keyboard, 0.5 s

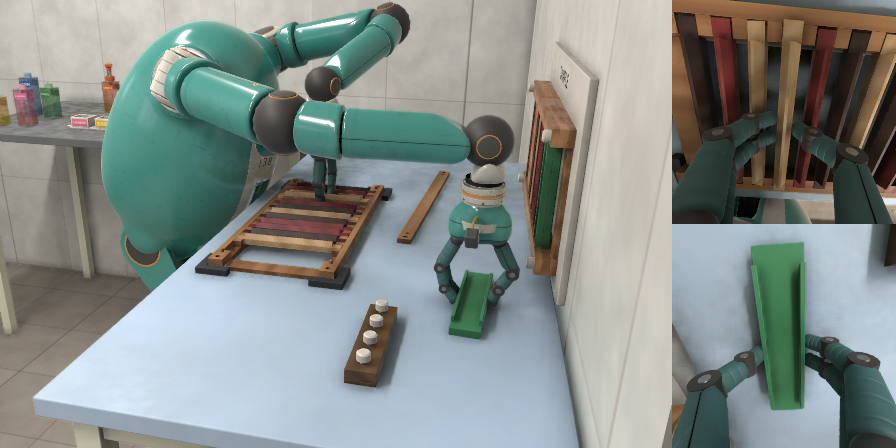R 213 437 868, 0 100 0, -95 0 31, 39, tips 0 -28 145, 12 28 147, -12 28 146. L -24 424 1298, 0 100 0, -21 0 -98, 14, tips 0 16 145, 12 -15 146, -12 -16 146. Base. Camera 458, 0 35 94, 100 -1 0

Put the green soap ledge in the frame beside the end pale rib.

R> a5 r32 w2 q2 x15 thumb 0 1 0 index 0 -2 0 middle 0 -1 0 L> d9 r28 w7 q2 z3 middle 0 0 1
